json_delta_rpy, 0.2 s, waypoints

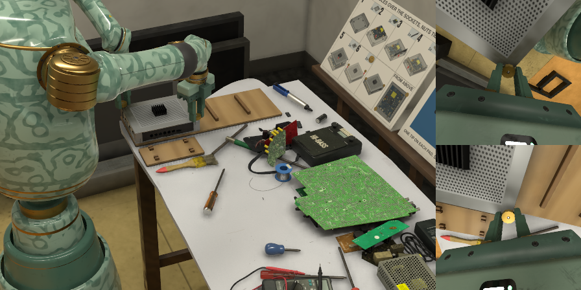R 488 111 60, -1 0 -100, 91 41 0, 24. L 316 271 60, 1 -1 -100, -93 -36 0, 23. Base. Camera -200 -1526 1159, 35 75 -56, 91 -42 0

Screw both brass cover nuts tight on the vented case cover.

{"right": {"position": {"x": 0.8, "y": -1.0, "z": 0.5}, "rotation": {"roll": -0.2, "pitch": -0.4, "yaw": -13.5}, "grip": 0.00}, "left": {"position": {"x": 0.4, "y": 0.1, "z": 0.5}, "rotation": {"roll": 0.5, "pitch": -0.1, "yaw": -13.0}, "grip": 0.00}, "base": {"forward": 0.0, "left": 0.2, "turn_left": 0.0}}
